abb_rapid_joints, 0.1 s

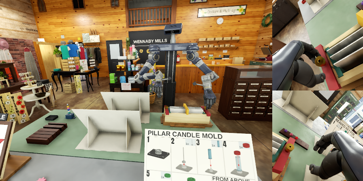R joints 57 38 -94 109 -8 -67 58, 531 -147 1057, 35 -3 -94, 93 -8 35, 35, tips 14 22 124, 24 72 125, 6 72 125, -10 40 66, -21 39 60. L joints 54 47 -82 87 27 -62 34, 567 235 991, 1 0 -100, -100 -3 -1, 36, tips 14 -24 124, 23 -79 126, 6 -71 126, -10 -40 66, -21 -39 59. Torso joints 749. Base. Camera 1590 -180 1446, -94 -15 -30, -15 99 -3
T_ROB_R: MoveAbsJ [56.6,38.0,-94.2,108.8,-7.8,-67.5,57.8], vmax, fine, tool0;
T_ROB_R: g_MoveTo 34.7;
T_ROB_R: Set_thumb [14.4,22.0,123.8];
T_ROB_R: Set_index [23.7,71.6,125.0];
T_ROB_R: Set_middle [6.4,71.7,124.9];
T_ROB_R: Set_ring [-9.9,39.9,66.1];
T_ROB_R: Set_little [-21.4,38.6,59.6];
T_ROB_L: MoveAbsJ [53.9,47.2,-81.6,87.1,26.9,-62.0,34.0], vmax, fine, tool0;
T_ROB_L: g_MoveTo 36.0;
T_ROB_L: Set_thumb [13.6,-23.8,124.4];
T_ROB_L: Set_index [22.9,-78.7,126.4];
T_ROB_L: Set_middle [6.1,-71.0,125.5];
T_ROB_L: Set_ring [-9.7,-40.4,66.1];
T_ROB_L: Set_little [-20.9,-39.3,59.1];
Set_torso [749.4];
Set_base [0.0,0.0,0.0];

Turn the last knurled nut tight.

T_ROB_R: MoveAbsJ [56.9,37.9,-94.4,109.1,-7.9,-67.6,57.8], vmax, fine, tool0;
T_ROB_R: g_MoveTo 34.9;
T_ROB_R: Set_thumb [14.5,21.9,123.9];
T_ROB_R: Set_middle [6.5,72.0,124.7];
T_ROB_R: Set_ring [-10.0,39.9,65.8];
T_ROB_R: Set_little [-21.1,38.6,59.6];
T_ROB_L: MoveAbsJ [48.8,47.3,-80.2,85.9,25.6,-63.3,36.8], vmax, fine, tool0;
T_ROB_L: g_MoveTo 32.3;
T_ROB_L: Set_thumb [15.0,-22.8,123.7];
T_ROB_L: Set_index [23.9,-68.6,125.3];
T_ROB_L: Set_middle [6.2,-70.9,125.5];
T_ROB_L: Set_ring [-9.8,-40.4,65.6];
T_ROB_L: Set_little [-20.9,-39.9,58.5];
Set_base [0.1,-0.2,-0.1];
